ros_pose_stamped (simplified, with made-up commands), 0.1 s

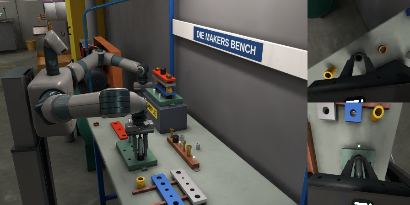R 459 -231 60, 0 0 -100, -99 -16 0, 35. L 534 485 29, 0 0 -100, 99 -15 0, 35. Base. Camera 394 -1531 832, 10 93 -36, 99 -11 -2
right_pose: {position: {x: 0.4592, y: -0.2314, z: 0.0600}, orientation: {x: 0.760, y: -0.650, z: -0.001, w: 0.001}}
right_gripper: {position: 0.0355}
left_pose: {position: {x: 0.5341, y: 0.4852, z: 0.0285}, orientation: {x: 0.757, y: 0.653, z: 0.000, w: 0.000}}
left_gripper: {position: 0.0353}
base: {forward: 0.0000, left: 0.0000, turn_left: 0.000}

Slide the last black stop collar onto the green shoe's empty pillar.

right_pose: {position: {x: 0.4595, y: -0.2313, z: 0.0603}, orientation: {x: 0.757, y: -0.653, z: -0.001, w: 0.002}}
right_gripper: {position: 0.0455}
left_pose: {position: {x: 0.5315, y: 0.4826, z: 0.0391}, orientation: {x: 0.757, y: 0.653, z: -0.001, w: 0.000}}
left_gripper: {position: 0.0251}
base: {forward: -0.0002, left: 0.0000, turn_left: 0.000}
